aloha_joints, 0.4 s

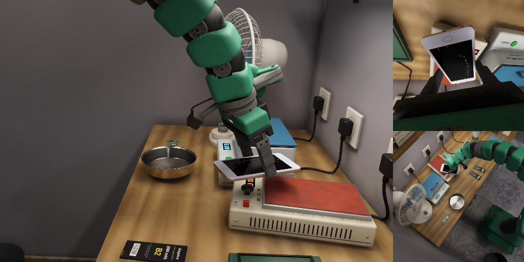R joints -14 21 12 14 2 13 -33, 786 29 122, 37 15 -92, -38 93 0, 77. Torso joints 384. Camera 673 -590 405, -1 94 -34, 100 2 3
[-0.236, 0.358, 0.211, 0.251, 0.030, 0.225, -0.581, 0.70, 0.384]

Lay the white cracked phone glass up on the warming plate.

[-0.251, 0.419, 0.168, 0.166, -0.055, 0.265, -0.139, 0.61, 0.384]
